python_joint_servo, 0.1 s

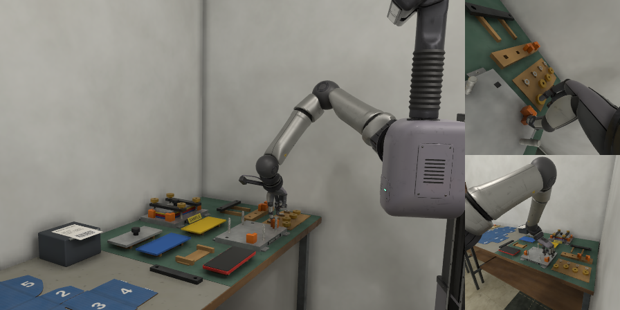R joints 134 44 10 112 91 74 -21, 385 -354 910, -1 -1 -100, -38 -93 1, 23, tips 12 15 104, 12 64 106, 6 36 62, -8 34 55. Torso joints 809. Base. Camera 361 1003 1307, 12 -98 -15, -99 -13 2
arm.servo_j([2.342, 0.776, 0.174, 1.958, 1.589, 1.296, -0.364])
arm.gripper.move(0.023)
arm.move_thumb(0.012, 0.015, 0.104)
arm.move_index(0.012, 0.064, 0.106)
arm.move_middle(0.006, 0.036, 0.062)
arm.move_ring(-0.008, 0.034, 0.055)
torso.move(0.809)
base.move(0.000, 0.000, 0.000)

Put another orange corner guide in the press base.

arm.servo_j([2.402, 0.857, 0.098, 1.800, 1.574, 1.282, -0.586])
arm.move_middle(0.006, 0.037, 0.062)
